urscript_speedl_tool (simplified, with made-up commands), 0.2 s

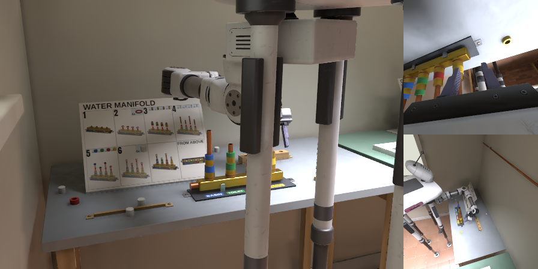R 252 355 1270, 8 83 -55, 99 0 14, 45. Base. Camera 1292, 0 24 97, 100 2 0

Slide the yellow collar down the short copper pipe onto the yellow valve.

speedl(in_tool([0.015, 0.212, 0.111, 0.12, -0.02, 0.20]), a=5)
rq_move(151)
set_base([0.000, 0.000, 0.00])
